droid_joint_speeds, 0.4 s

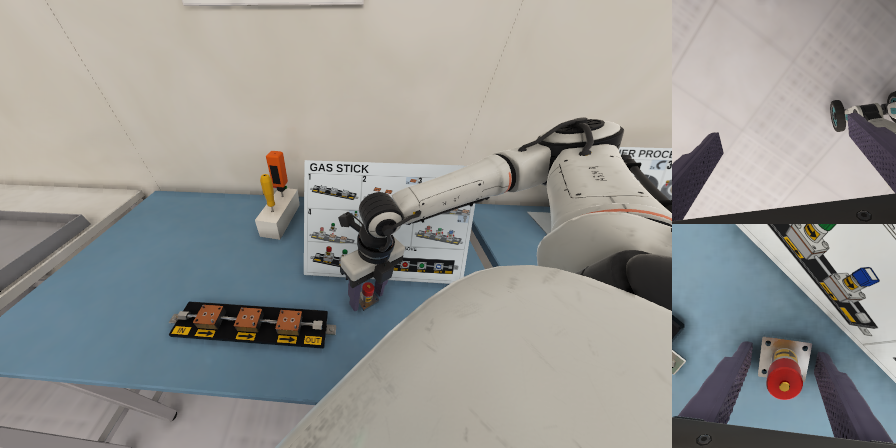R joints 101 76 -122 134 -103 73 -111, 305 -307 874, 0 0 -100, -18 -98 0, 64. L joints 11 129 -2 91 129 -98 0, 329 501 1210, 0 0 -100, 0 -100 0, 128. Torso joints 395. Base. Head -41 41. Camera 133 -55 1371, 56 -50 -66, -66 -75 0

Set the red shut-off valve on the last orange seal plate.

[0.00, -0.01, -0.01, -0.01, 0.00, 0.00, 0.00, 0.66, 0.00, 0.00, 0.00, 0.00, 0.00, 0.00, 0.00, 0.00, -0.001, 0.000, 0.000, 0.000, 0.00, 0.00]
